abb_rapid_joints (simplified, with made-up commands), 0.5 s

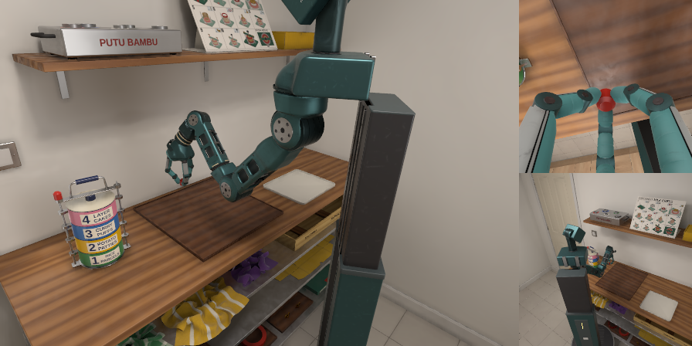R joints 36 36 103 28 -106 151, 497 -238 217, 0 0 -100, -99 -17 0, 14, tips 0 -15 151, 14 8 151, -14 8 151. Torso joints 746. Base. Camera 51 786 760, 14 -90 -42, -99 -17 4
MoveAbsJ [35.8,35.9,102.8,28.4,-106.1,150.8], v10, fine, tool0;
g_MoveTo 14.4;
Set_thumb [0.0,-14.7,150.6];
Set_index [13.5,7.8,151.3];
Set_middle [-14.0,8.1,151.3];
Set_torso [746.1];
Set_base [0.0,0.0,0.0];

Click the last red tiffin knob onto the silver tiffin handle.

MoveAbsJ [21.0,45.5,94.5,21.4,-104.3,158.6], v300, fine, tool0;
g_MoveTo 33.1;
Set_thumb [0.0,16.3,129.1];
Set_index [-25.9,-14.8,113.1];
Set_middle [26.0,-13.9,114.3];
